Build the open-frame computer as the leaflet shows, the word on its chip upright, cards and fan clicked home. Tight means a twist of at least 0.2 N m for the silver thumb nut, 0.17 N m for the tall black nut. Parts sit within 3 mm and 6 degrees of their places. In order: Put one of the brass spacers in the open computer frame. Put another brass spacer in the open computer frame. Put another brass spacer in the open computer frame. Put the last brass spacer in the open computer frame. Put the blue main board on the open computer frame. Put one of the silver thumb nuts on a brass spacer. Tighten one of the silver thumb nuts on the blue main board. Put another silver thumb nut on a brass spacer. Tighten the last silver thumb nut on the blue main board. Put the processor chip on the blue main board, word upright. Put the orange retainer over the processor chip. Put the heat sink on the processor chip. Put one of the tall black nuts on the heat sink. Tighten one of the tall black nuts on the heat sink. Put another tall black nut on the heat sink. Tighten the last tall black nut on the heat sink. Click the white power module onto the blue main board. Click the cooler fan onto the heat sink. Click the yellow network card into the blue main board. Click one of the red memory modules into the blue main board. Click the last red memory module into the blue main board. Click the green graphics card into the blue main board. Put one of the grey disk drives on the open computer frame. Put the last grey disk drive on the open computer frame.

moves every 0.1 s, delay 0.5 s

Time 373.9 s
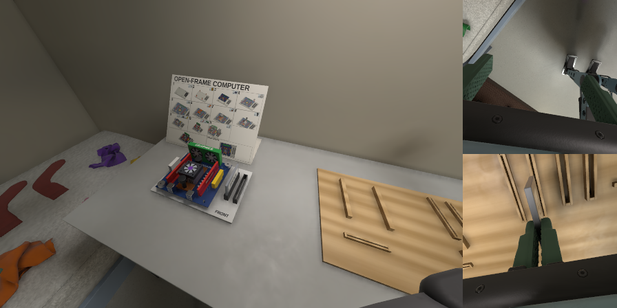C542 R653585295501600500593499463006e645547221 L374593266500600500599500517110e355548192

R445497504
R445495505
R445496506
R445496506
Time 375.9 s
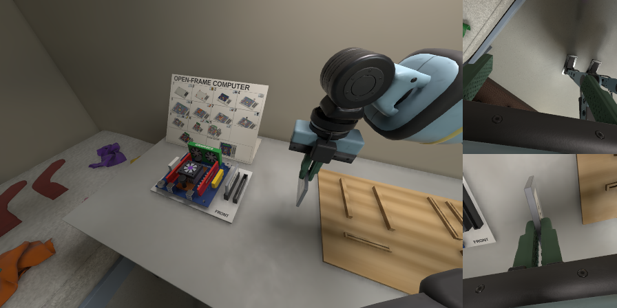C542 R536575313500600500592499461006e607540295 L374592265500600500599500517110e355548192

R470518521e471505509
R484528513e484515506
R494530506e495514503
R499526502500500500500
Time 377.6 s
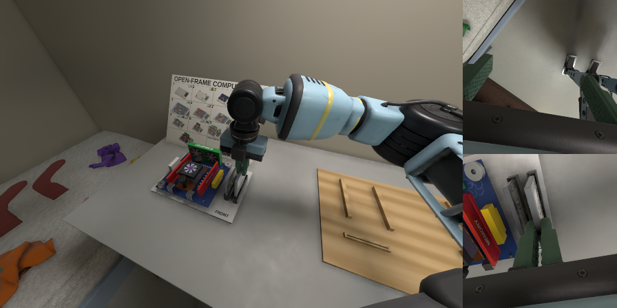C542 R506591329500600500592500461006e579543307 L374593266500600500599500517110e355549192

R500505500
R500504500
hold
hold
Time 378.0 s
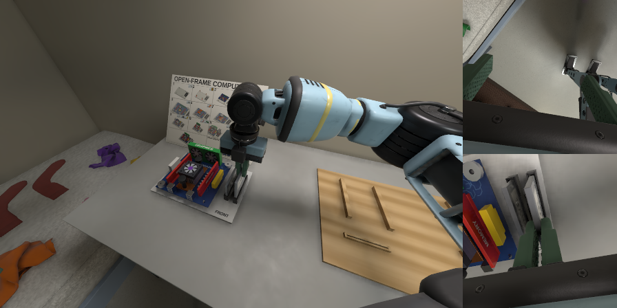C542 R506593329500600500592500461006e579544307 L374593266500600500599500517110e355549192

hold
R500504500
R500508500
R500510500
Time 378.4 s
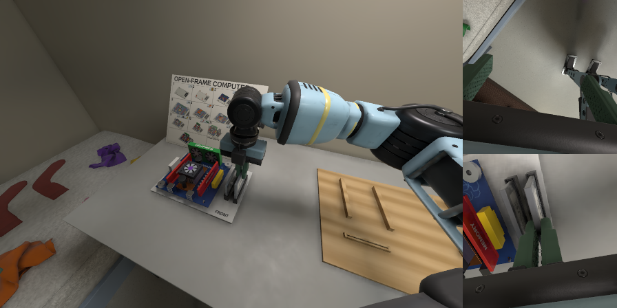C542 R506595329500600500592500461006e579544307 L374593266500600500599500517110e355549192

R500509500
R500507500
R500505500
R500503500
hold
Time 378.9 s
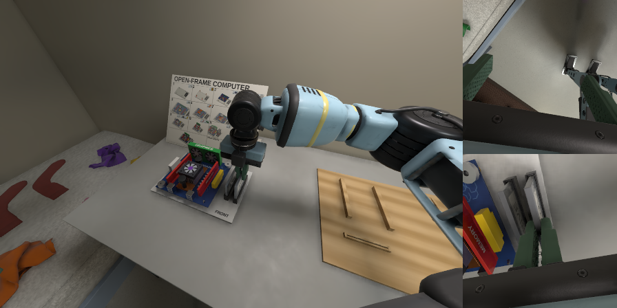C542 R506598329500600500592500461006e579546307 L374593266500600500599500517110e355549192

hold
R500501500500500500510
hold
hold
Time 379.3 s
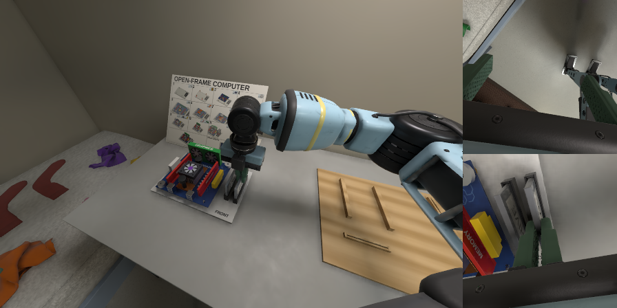C542 R506600329500600500592500461006e579547307 L374593266500600500599500517110e355549192

hold
hold
hold
hold
hold
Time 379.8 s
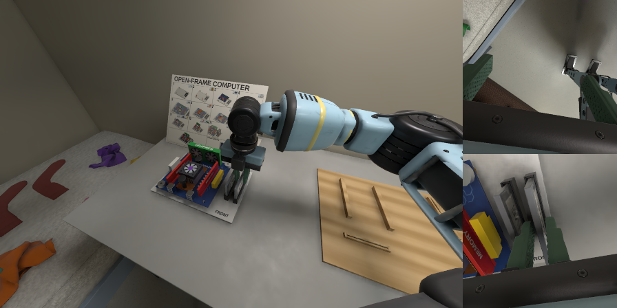C542 R506600329500600500592500461016e579547307 L374593266500600500599500517110e355549192

hold
hold
hold
hold
hold
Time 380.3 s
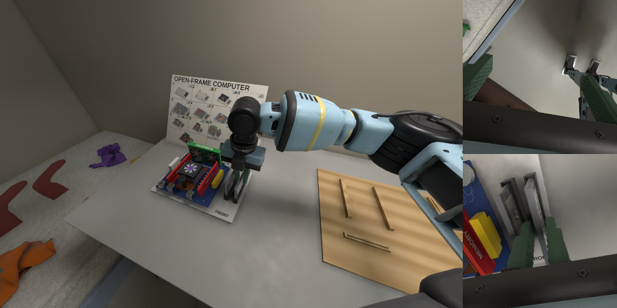C542 R506600329500600500592500461016e579547307 L374593266500600500599500517110e355549192

hold
R500492500
R499482499
R496472498
R492464496e493479500
R485458492e486473500
R479455489500500500540e479475499
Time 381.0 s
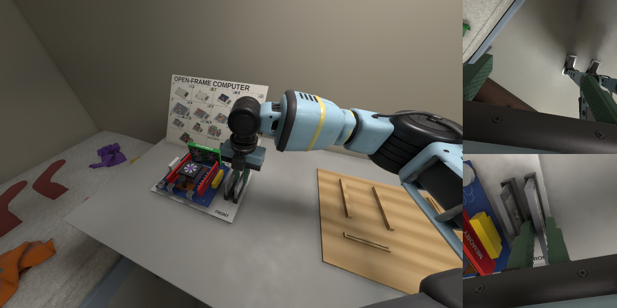C542 R506600329500600500592500461016e579547307 L374593266500600500599500517110e355549192

R475454487500500500540e475475499
R474457486500500499540
R473460486500500500537
R475467487e476470492
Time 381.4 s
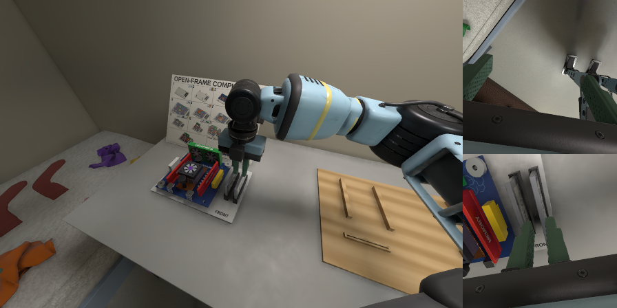C542 R504586328500600500592500460016e575538307 L374593265500600500599500517110e355548192

R478473489e478471491
R481479490
R485490492
R489498495
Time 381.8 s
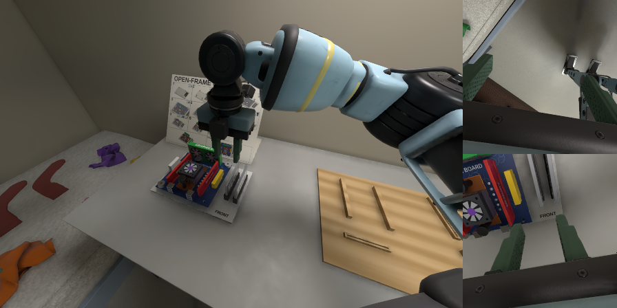C542 R493567322500600500592500461055e564528307 L374593266500600500599500517110e355549192

R494501498
hold
hold
hold
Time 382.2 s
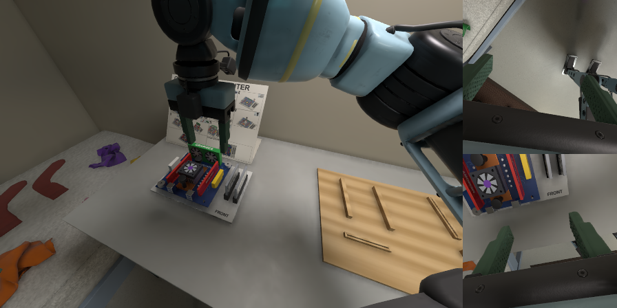C542 R483556318500600500592500461070e555519304 L374593265500600500599500517110e355548192

hold
hold
hold
hold
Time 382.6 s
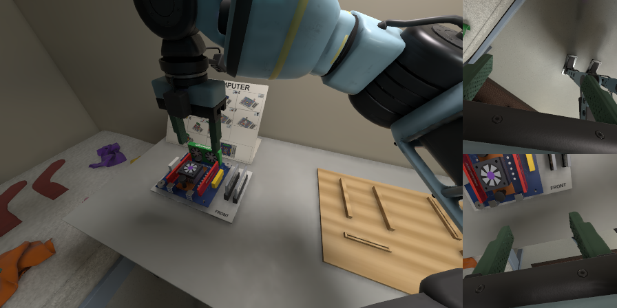C542 R481556317500600500592500460070e554519303 L374593265500600500599500517110e355548192

hold
hold
hold
hold
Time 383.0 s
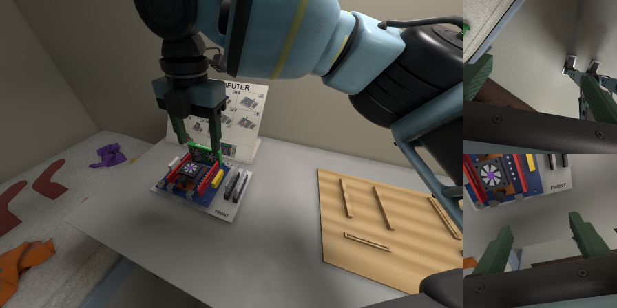C542 R481556317500600500592500460070e554519303 L374593265500600500599500517110e355549192

hold
hold
hold
hold
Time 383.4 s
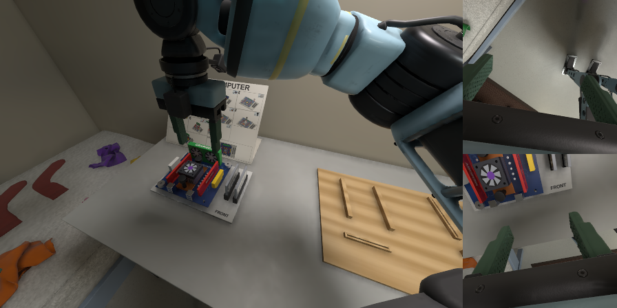C542 R481556317500600500592500460070e554519303 L374593265500600500599500517110e355549192

done
